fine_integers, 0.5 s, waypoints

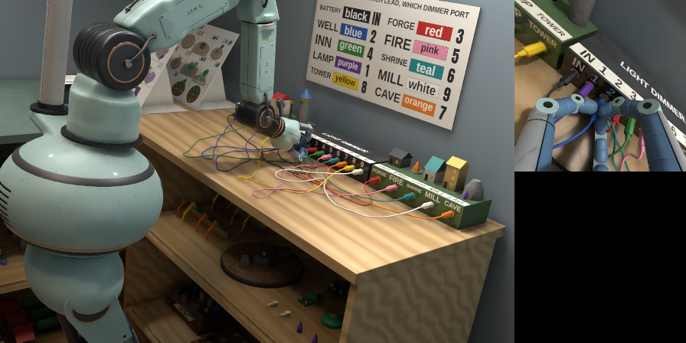R 603 115 35, 85 23 -47, 29 -96 6, 7, tips 0 -13 133, 5 3 128, -12 8 133. Base. Camera -437 -1158 539, 54 77 -34, 84 -54 11
60317,11527,3477,-25801,-4325,-15582,667,0,-1319,13306,543,284,12837,-1210,835,13295,0,0,0

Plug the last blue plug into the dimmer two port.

60816,11463,3526,-25787,-4316,-15623,0,0,-667,12905,341,183,12786,-362,232,12745,4,2,-2
